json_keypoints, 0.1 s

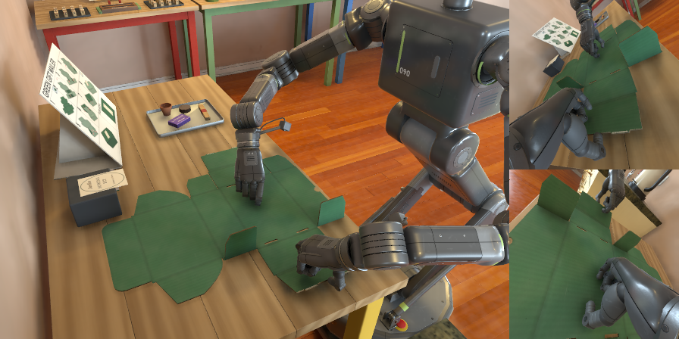R 496 -73 779, 0 0 -100, 36 93 0, 30, tips 16 16 107, 16 77 108, 6 44 75, -10 40 66, -21 39 60. L 507 238 808, 3 -8 -100, -33 94 -8, 31, tips 15 -15 108, 16 -77 108, 6 -43 74, -10 -40 66, -21 -39 60. Base. Camera 856 657 1463, -35 -73 -59, -90 44 -1
{"right": {"points": [495.9, -73.3, 899.4, 487.6, -96.7, 779.4, 505.4, -50.2, 779.4], "thumb": [15.7, 15.7, 106.9], "index": [15.9, 77.4, 107.5], "middle": [6.0, 43.6, 74.6], "ring": [-9.6, 40.3, 65.6], "little": [-21.2, 39.3, 59.9]}, "left": {"points": [503.1, 247.6, 927.4, 498.7, 262.2, 805.7, 515.5, 214.3, 810.0], "thumb": [15.1, -14.6, 107.8], "index": [16.2, -77.4, 107.6], "middle": [6.2, -43.5, 74.4], "ring": [-9.8, -40.2, 66.5], "little": [-21.4, -38.6, 59.6]}, "base": [0.0, 0.0, 0.000]}

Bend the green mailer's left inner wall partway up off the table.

{"right": {"points": [495.2, -74.0, 891.0, 486.0, -97.9, 771.1, 504.0, -50.5, 771.0], "thumb": [13.8, 16.0, 106.9], "index": [15.0, 79.1, 108.6], "middle": [6.0, 42.8, 74.1], "little": [-20.9, 38.5, 59.5]}, "left": {"points": [503.1, 230.5, 957.6, 498.7, 243.9, 835.9, 514.9, 198.0, 840.1], "thumb": [15.4, -16.7, 106.6], "index": [16.5, -77.5, 107.2], "middle": [6.2, -43.4, 73.7], "ring": [-9.8, -40.2, 66.6], "little": [-21.2, -38.6, 59.5]}, "base": [0.0, -0.1, 0.000]}
